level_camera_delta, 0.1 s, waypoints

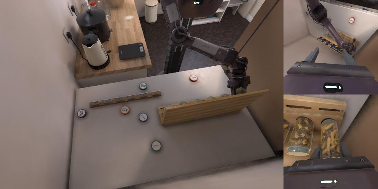R 552 740 390, 23 75 -62, 94 0 35, 57. L 430 320 684, -40 76 -51, 82 54 17, 80. Base. Camera 862, -4 87 50, 100 4 0

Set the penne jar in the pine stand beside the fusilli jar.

R499499497500500500492 L500500501500500500500 B500499500
